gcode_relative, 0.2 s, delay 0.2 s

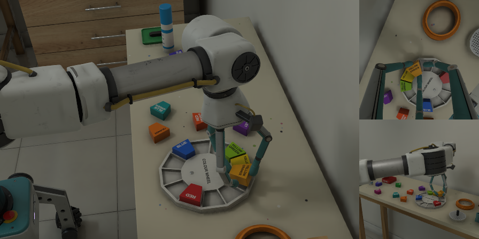R 667 -439 826, 14 -10 -98, -98 11 -16, 36, tips 0 -27 199, 17 10 198, -23 15 200. Camera 459 -1030 1513, 13 75 -65, 97 -22 -6

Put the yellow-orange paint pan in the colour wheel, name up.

G91 G1 X1.0 Y1.1 Z-1.7 A-0.1 B0.5 C-0.5 S21.0
